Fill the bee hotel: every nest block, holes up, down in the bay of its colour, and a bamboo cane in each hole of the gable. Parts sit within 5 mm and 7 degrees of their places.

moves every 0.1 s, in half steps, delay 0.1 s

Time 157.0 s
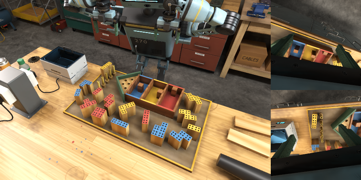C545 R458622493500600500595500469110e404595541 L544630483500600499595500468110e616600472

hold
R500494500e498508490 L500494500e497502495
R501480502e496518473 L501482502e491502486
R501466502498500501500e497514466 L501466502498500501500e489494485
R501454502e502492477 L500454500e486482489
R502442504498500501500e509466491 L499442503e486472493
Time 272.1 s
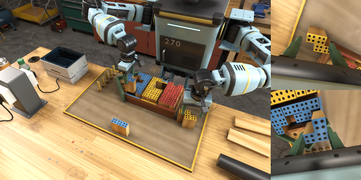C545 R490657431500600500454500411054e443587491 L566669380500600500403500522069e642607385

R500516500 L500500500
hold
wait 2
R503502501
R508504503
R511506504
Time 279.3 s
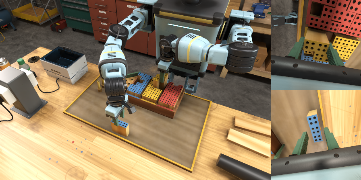C545 R480668374500600500455500411041e478605451 L538663439498600498454498411054e597595392

L500502500
hold
hold
R500508500 L500510500
R501518502 L500522500
R501530502 L500536500500498500500
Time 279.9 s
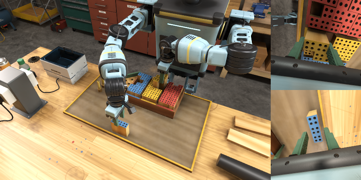C545 R480669374500600500455500411041e478605451 L538665439498600498453498412054e597596392

R498534501 L500544500e492518502
R498534501 L501544502
R500526500500498500495 L500536500
R500516500 L500522500
R500506500 L500510500
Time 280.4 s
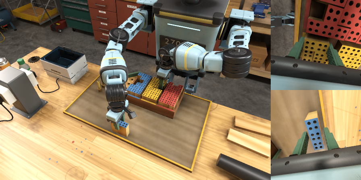C545 R480677374500600500455500410036e478610450 L538676439498600498454498411054e595601392

R500502500
hold
hold
R500500500500500500479 L500500500500500500510
L500500500500500500506
R500500500
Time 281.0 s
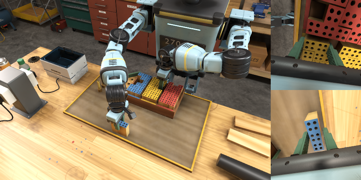C545 R480678374500600500456500410035e479611450 L538677439498600498454498411057e595602392

hold
hold
hold
hold
hold
